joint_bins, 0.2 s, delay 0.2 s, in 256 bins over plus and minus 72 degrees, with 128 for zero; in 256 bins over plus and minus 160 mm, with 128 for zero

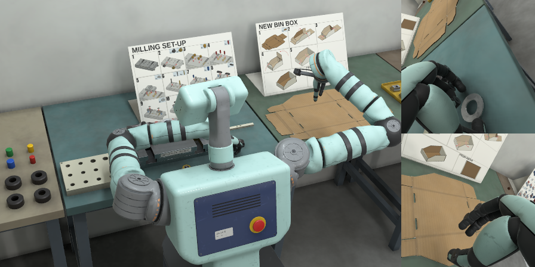R joints 131 126 -85 122 -141 118 -156, 418 -496 203, 0 0 -100, 69 -72 0, 28, tips 13 19 105, 20 59 105, 6 60 105. L joints 98 19 -68 103 82 -78 57, 414 -179 3, 0 0 -100, -34 94 0, 28, tips 13 -11 90, 13 -67 92, 5 -36 62. Torso joints 113. Base. Camera -815 448 1135, 74 -31 -60, -35 -93 4

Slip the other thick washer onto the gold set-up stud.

128 128 128 128 128 128 128 89 128 128 128 128 128 128 128 128 128 128 128 128 128 128 128 128 89 128 128 128 127 127 128 128 128 128 128 128 128 128
